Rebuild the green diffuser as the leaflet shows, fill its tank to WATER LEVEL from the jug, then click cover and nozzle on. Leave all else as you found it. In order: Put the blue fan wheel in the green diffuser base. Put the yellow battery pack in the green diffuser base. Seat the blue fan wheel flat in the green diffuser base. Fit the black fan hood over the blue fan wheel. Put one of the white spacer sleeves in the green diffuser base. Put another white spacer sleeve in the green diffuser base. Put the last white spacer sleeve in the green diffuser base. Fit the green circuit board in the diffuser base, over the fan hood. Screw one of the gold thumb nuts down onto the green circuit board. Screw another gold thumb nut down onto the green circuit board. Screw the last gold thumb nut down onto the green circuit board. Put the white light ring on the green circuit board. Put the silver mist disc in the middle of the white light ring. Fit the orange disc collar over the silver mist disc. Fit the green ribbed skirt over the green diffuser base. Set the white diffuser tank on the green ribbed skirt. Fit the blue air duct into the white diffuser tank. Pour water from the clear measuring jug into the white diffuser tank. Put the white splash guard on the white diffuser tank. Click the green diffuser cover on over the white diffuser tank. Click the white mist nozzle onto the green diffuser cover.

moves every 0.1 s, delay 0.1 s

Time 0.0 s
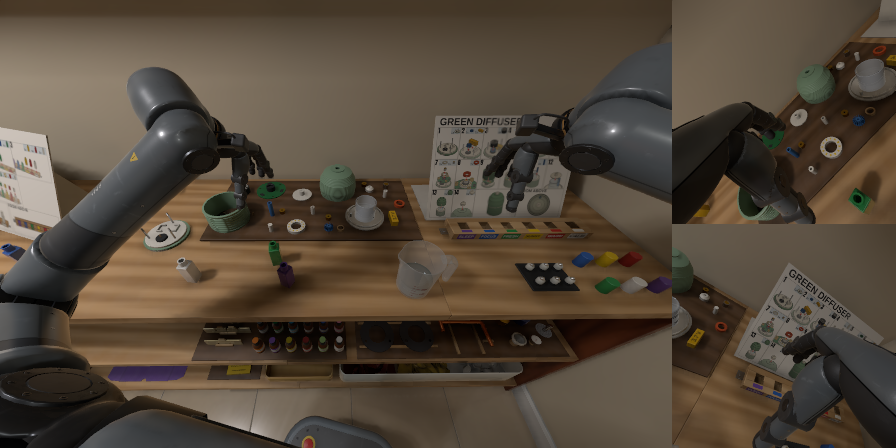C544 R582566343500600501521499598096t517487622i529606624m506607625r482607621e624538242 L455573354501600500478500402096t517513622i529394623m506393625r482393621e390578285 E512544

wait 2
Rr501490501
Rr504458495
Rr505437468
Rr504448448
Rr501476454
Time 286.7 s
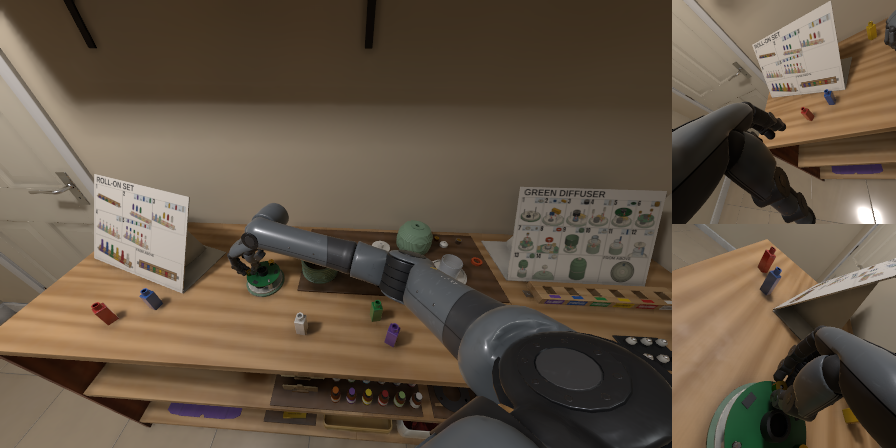C538 R431637365500600500405500532009t517533623i525559624m506558624r486542557e536592320 L363580267500600500542500409096t517513622i529394623m506393625r482393621e389592181 E475538

R499501499501550499500
R499501499501551499500
R499501499501551500500
R499501500501552500500
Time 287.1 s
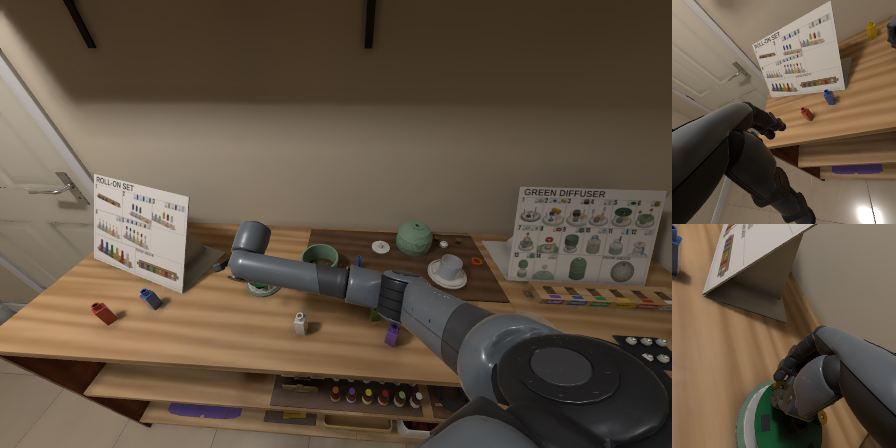C538 R431637365499600500446500584009t517533623i525559624m506558624r486542557e532598315 L363580267500600500542500409096t517513622i529394623m506393625r482393621e389592181 E475538

R500501500500551499500
R500500500500551499500
R500500500500552498500e447478484
R500500499500542498500
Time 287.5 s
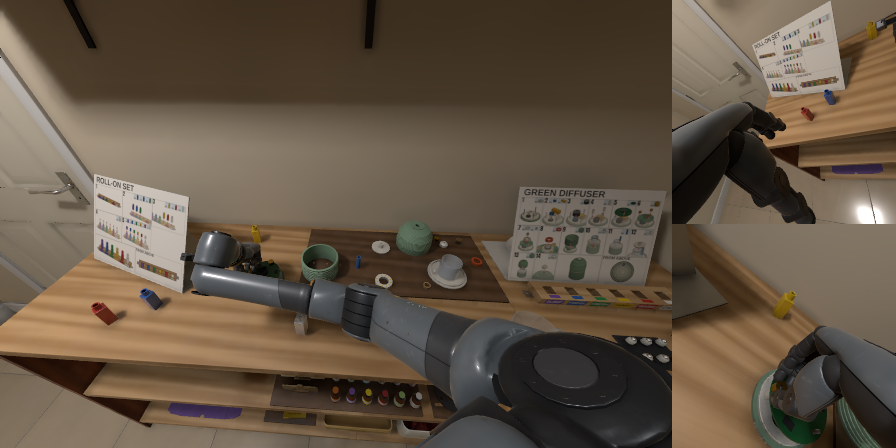C538 R431637366498600500531501595009t516533623i525558624m506558624r486542557e509595306 L363580267500600500542500409096t517513622i529394623m506393625r482393621e389592181 E475538

R501500499501521499500
hold
hold
R501500499499500499500t501510497i500496499m500494497
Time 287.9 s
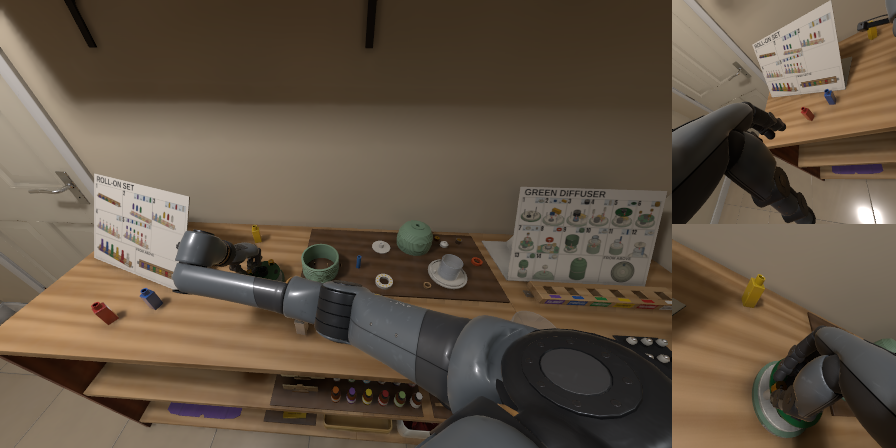C538 R431637365499600501548500588009t517533623i525559624m506557624r486542557e503592304 L363580267500600500542500409096t517513622i529394623m506393625r482393621e389592181 E475538

Rt501509498i500497499m500495498
Rt501508498
hold
Rt500504499i500498500m500497499
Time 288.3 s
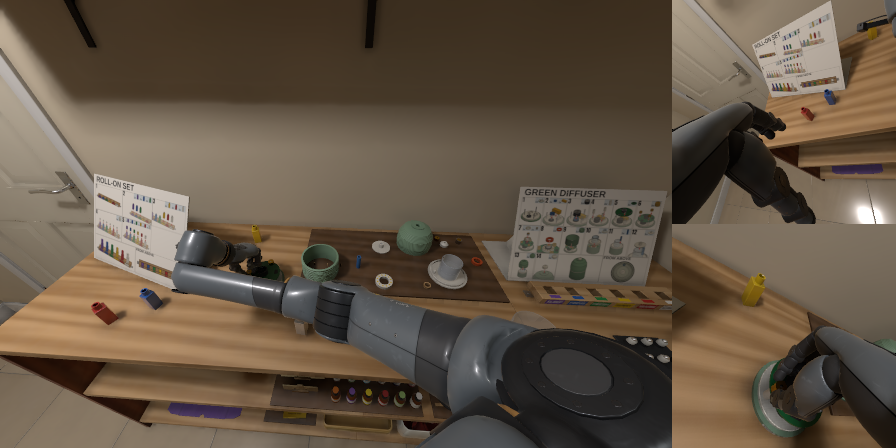C538 R432637365500600500548500588010t517532623i525559624m506558624r486542557e503591304 L363580267500600500542500409096t517513622i529394623m506393625r482393621e390592181 E475538

Rt500501500i500499500m500499500
Rt500499500i500501500m500501500
Rt500499500i500502500m500502500
Rt500498500i500502500m500502500
Rt500497500i500503500m500503500
hold
Rt500500499
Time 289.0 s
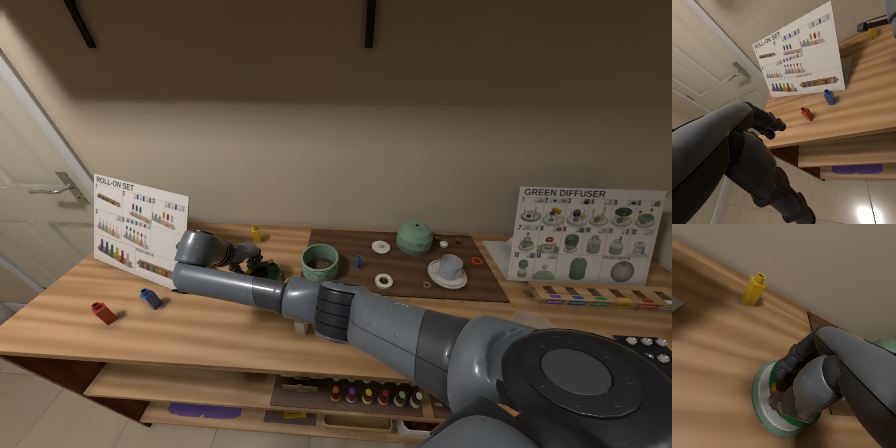C538 R432637365500600500548500588016t517529624i525563625m506561625r486542557e502592304 L363580267500600500542500409096t517513622i529394623m506393625r482393621e389592181 E475538

Rt500501500
Rt500501500m500502500r500499501
Ri500501500r500499505e502497503
R500499501m500502500r500498506
R500498501500490500500r500499506e514503510
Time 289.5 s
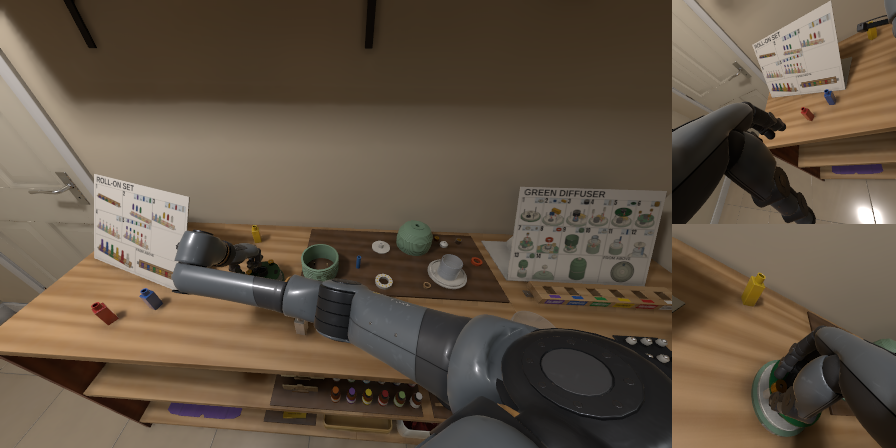C538 R431637365500600500548500588018t517529623i525564625m506564625r487541561e503591305 L363580267500600500542500409096t517513622i529394623m506393625r482393621e390593181 E475538

R500498500500470500500r500499505
R501498500500455500500e551516522
R501497499499449501500r500500502
R501497498499449501500
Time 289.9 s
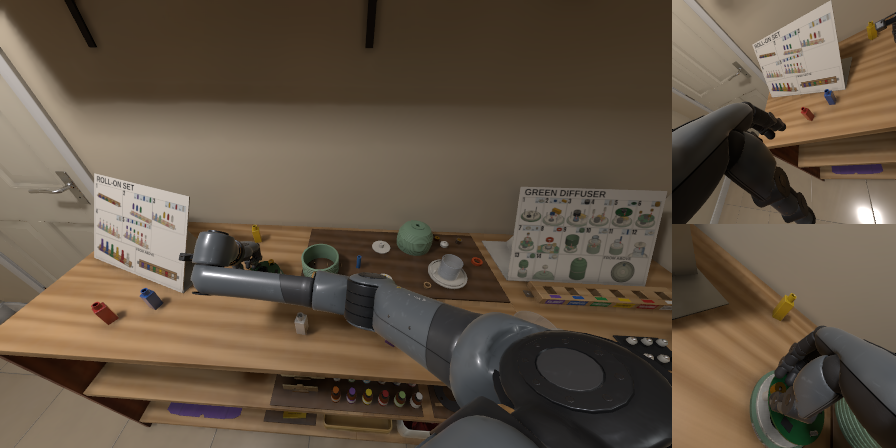C538 R431636365500600500490500600019t517529623i525564625m506564625r487540566e521596313 L363580267500600500542500409096t517513622i529394623m506393625r482393621e389592181 E475538

R501498499500449501500
R501499500500449501500
R501499501499449501500
R501499501499450501500
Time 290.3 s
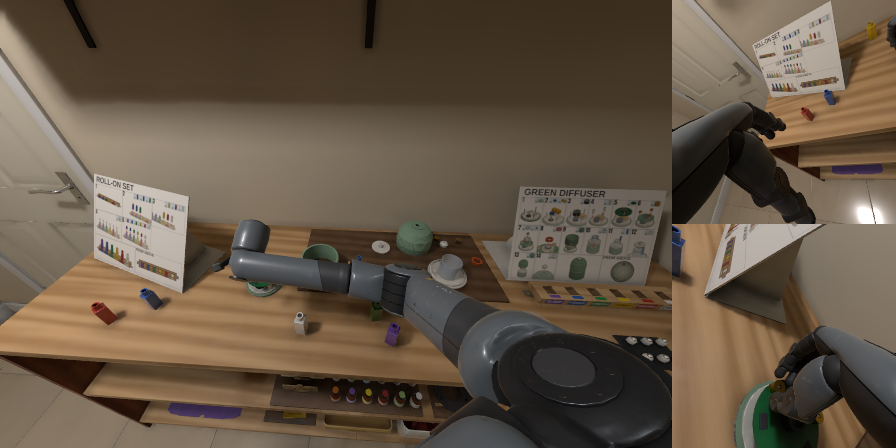C538 R432636365501600500423500564019t517529623i525564625m506564625r487540566e536594319 L363580267500600500542500409096t517513622i529394623m506393625r482393621e389592181 E475538

R500498501499452501500
R500498502499453501500
R500498503500454501500
R500498502500456501500t499499500
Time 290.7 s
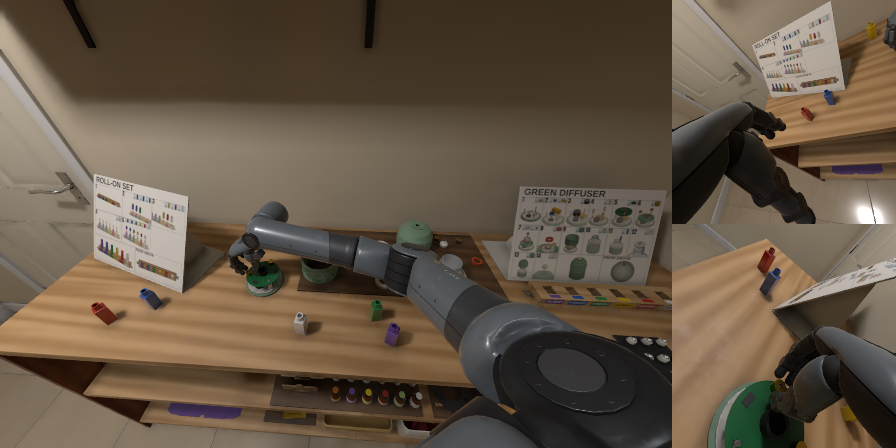C538 R432636365501600501400501498017t517531623i525564625m506564625r487540566e533585323 L363580267500600500542500409096t517513622i529394623m506393625r482393621e389592181 E475538

R499499501499467501500t499498501
R499499500499480501500t499497501
R500499500499486501500
R501500501500487500500t500499500
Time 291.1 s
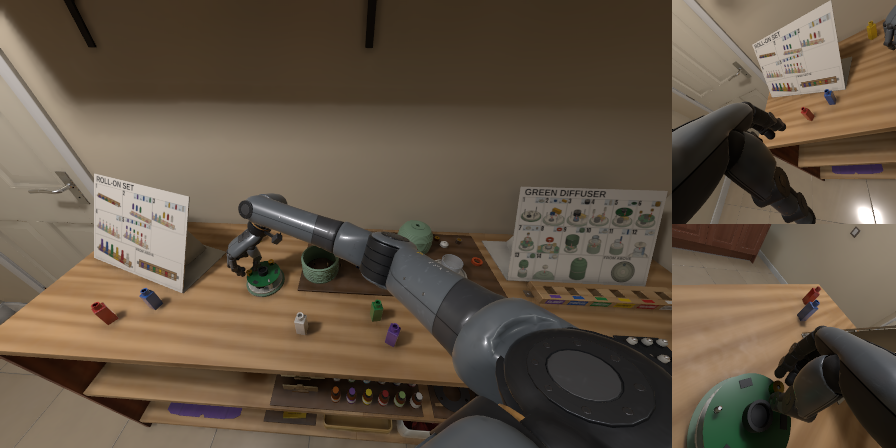C538 R432636365499600500408499461019t517529624i525564625m506564625r487540566e522579323 L363580267500600500542500409096t517513622i529394623m506393625r482393621e389592181 E475538

R500501500500487500500
R499501500500487500500
R499499502500488500500
R500500500500489500500e458474481
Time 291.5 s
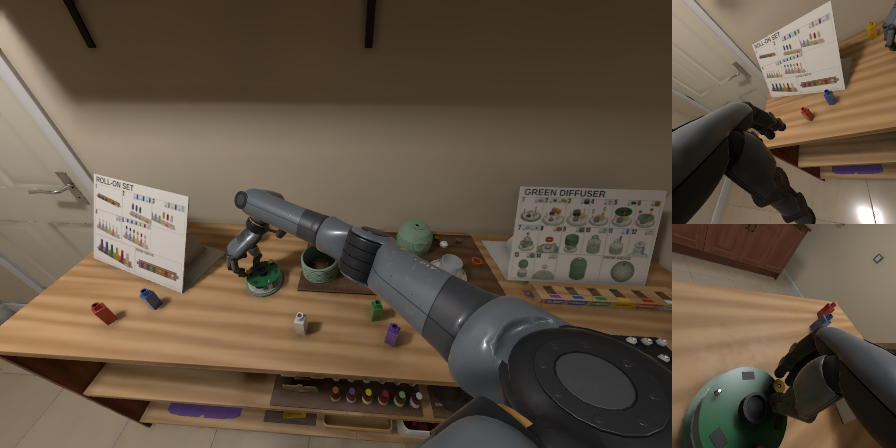C538 R432636366499600500418499443020t517528624i525565625m506564625r487540566e510573319 L363580267500600500542500409096t517513622i529394623m506393625r482393621e389592181 E475538

R501502497e465479483
R502503497t500501500e479487489
R502502500501500499500
hold
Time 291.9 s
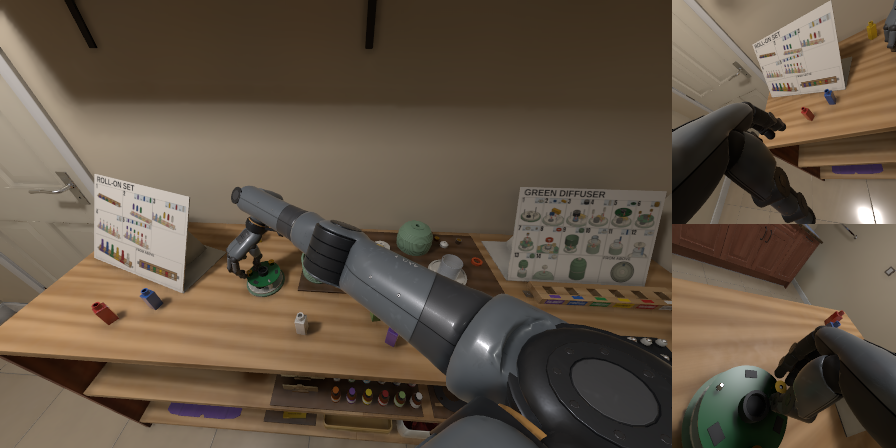C538 R432637365499600500421500439019t517529624i525565625m506564625r487540566e500567314 L363580268500600500542500409096t517513622i529394623m506393625r482393621e390592181 E475538

hold
hold
hold
Rt500502500i500498500m500498500
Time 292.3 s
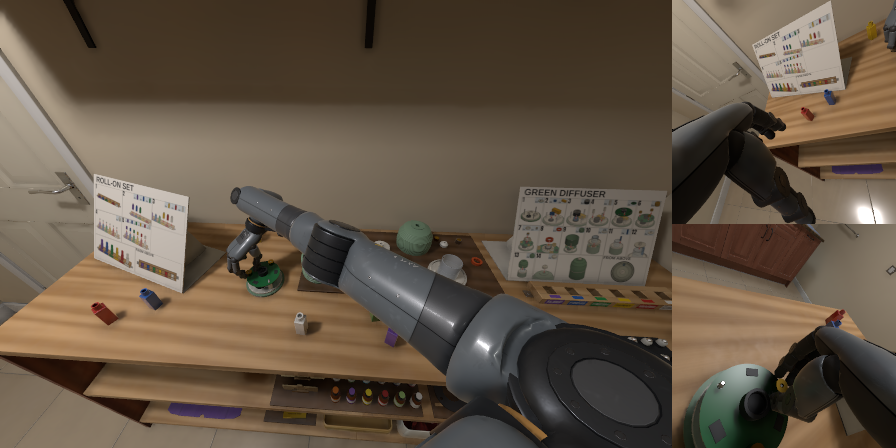C538 R432637365500600501421500439019t517529624i525565625m506564625r487540566e500567314 L363580267500600500542500409096t517513622i529394623m506393625r482393621e390592181 E475538

Rt500506500i499495500m500495500
Ri499495500m500495500
Rt500505500i499494500m500494500
Rt500502499i500498499m500498499
Rt501507497i500496498m500497498r500500499
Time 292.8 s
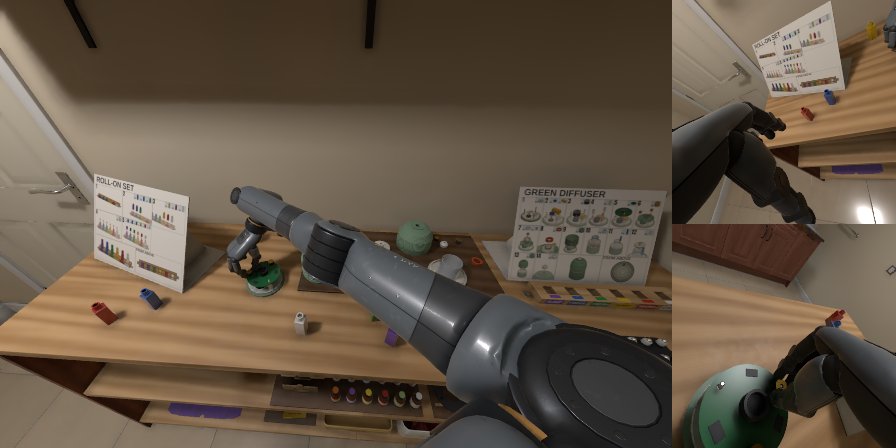C538 R432637365500600501421500439011t517533624i525561626m506560626r487540566e500567314 L363580267500600500542500409096t517513622i529394623m506393625r482393621e390592181 E475538

Rt501512496i500494498m500495497r500500497
Rt501514496i499493498m500494497
R500499500r500500497
R498500501499507500500t501512496r500500497
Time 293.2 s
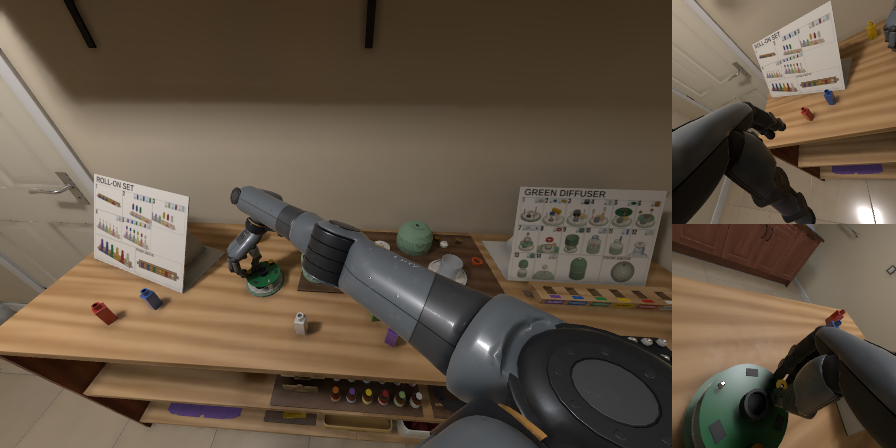C538 R432637365500600500421500439009t517535623i525561625m506560624r487540563e500567314 L363580267500600500542500409096t517513622i529394623m506393625r482393621e389592181 E475538

R497500502499513500500
R498500501500509500500r500500497
hold
Rt502512496r500501497
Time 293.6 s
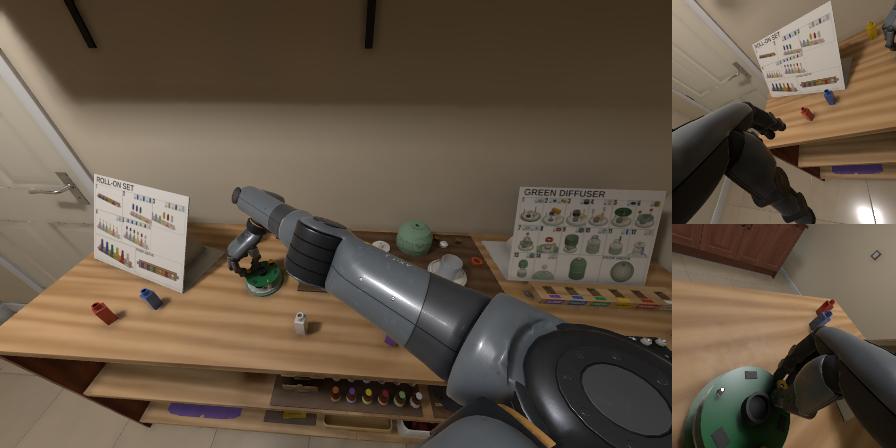C538 R432637366500600500414500449009t516535623i525560625m506560624r487540560e494562310 L363580268500600500542500409096t517513622i529394623m506393625r482393621e390592181 E475538

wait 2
Rr500501499
hold
Rt502509497i500495498m500496498
Rt501503499i500498499m500499499
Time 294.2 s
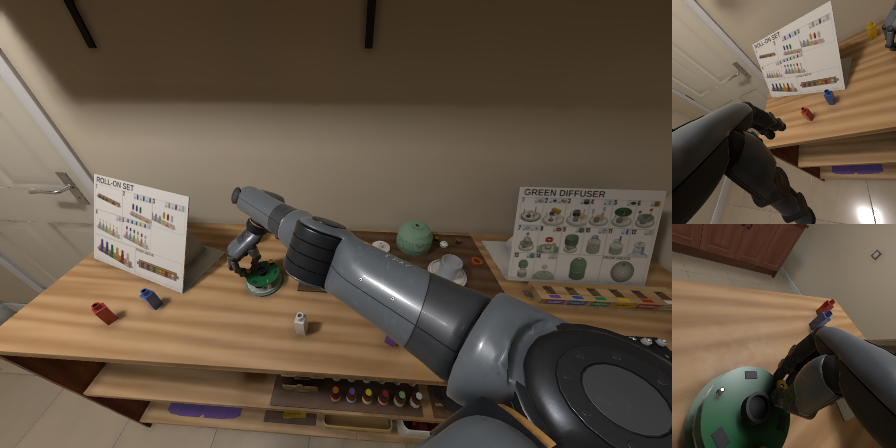C538 R432637366500600500414500449011t516533623i525561625m506561624r487542557e494562310 L363580267500600500542500409096t517513622i529394623m506393625r482393621e389592181 E475538

Rt500499500i500501500m500501500r500499501
Rt500499500i500501500m500501500
Rt500498500i500502500m500502500
Rt500498500i500503500m500503500
Rt500497500i500503500m500503500
Rt500498500r500500501
Rr500499505
R500499500500499500500r500499506
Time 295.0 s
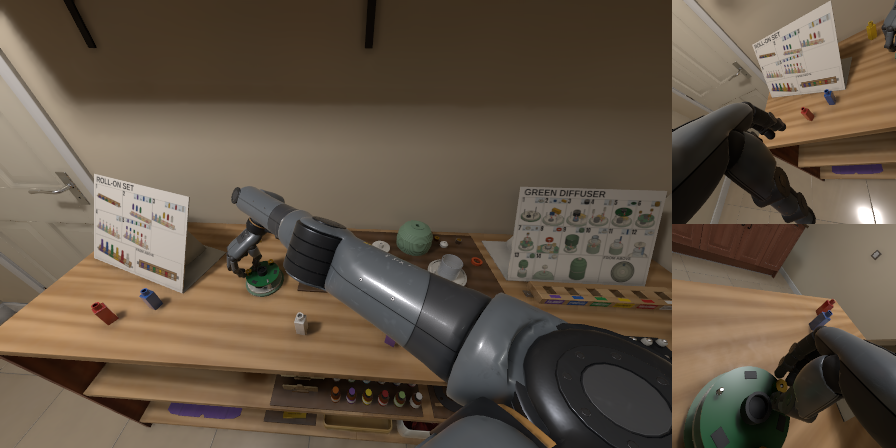C538 R432637366500600500414500449018t516530623i525565625m506564624r487541558e494562310 L363580267500600500542500409096t517513622i529394623m506393625r482393621e389592181 E475538

R499498499500498500500t501499500r500499506
R499497500500496500500r500500504
R500495500500494500500
R501494498500493500500
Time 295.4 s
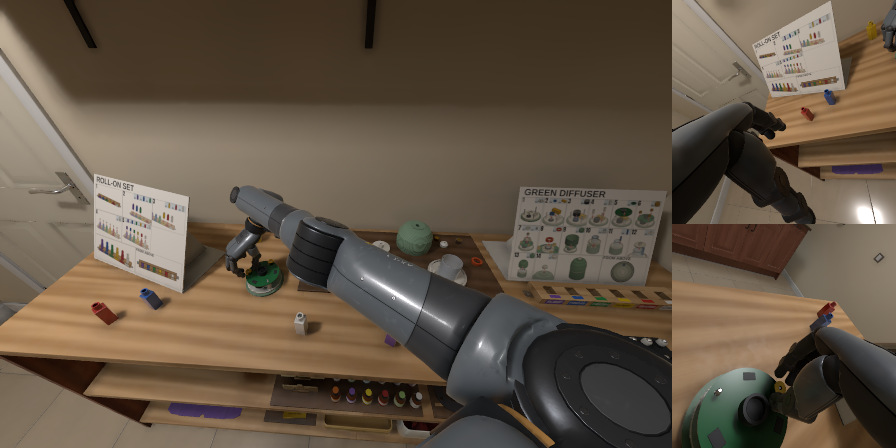C538 R431636366500600500416500446019t517529623i525565625m506564624r487540565e495563312 L363580267500600500542500409096t517513622i529394623m506393625r482393621e390592181 E475538

R501492499500493500500r500500501e518510510
R501494500e515510509
Re506503503
hold
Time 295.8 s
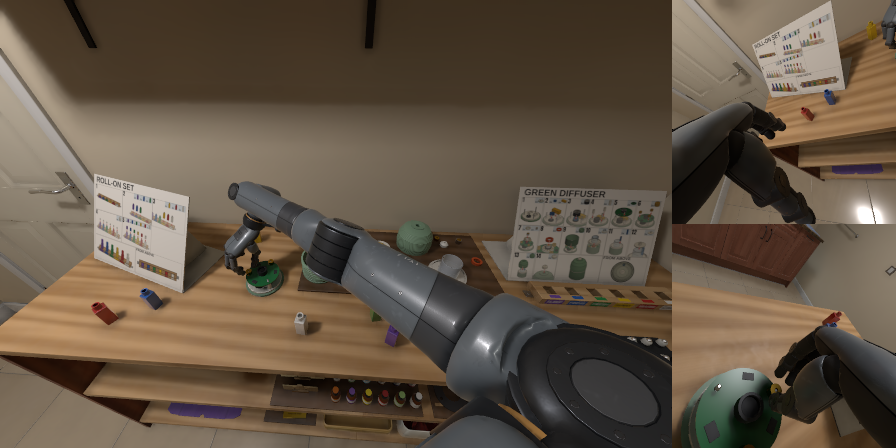C538 R431634365500600500421500439019t517529623i525565625m506564624r487540567e501567316 L363580267500600500542500409096t517513622i529394623m506393625r482393621e389592181 E475538

hold
R499500502500504500500e517513508
R500501501500507500500e532526515
R502504500500507500500
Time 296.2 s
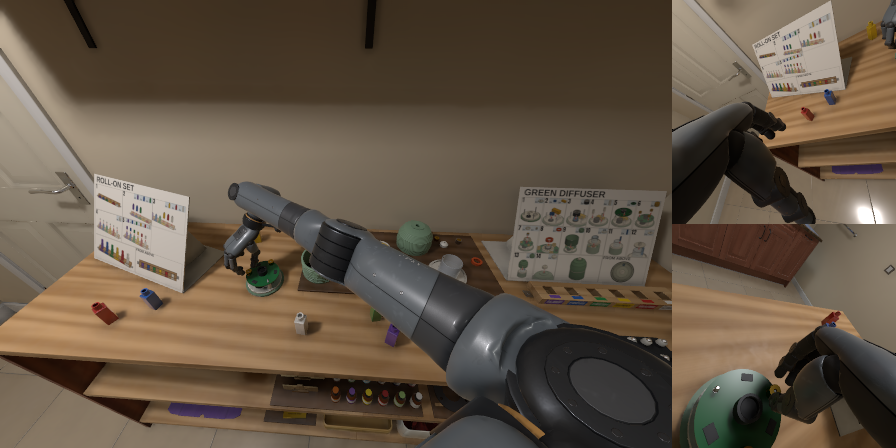C538 R431634366500600500419500441019t517529623i525565625m506564624r487540567e505569317 L363580268500600500542500409096t517513622i529394623m506393625r482393621e390593181 E475538

R502505499500505500500
hold
hold
R499500500
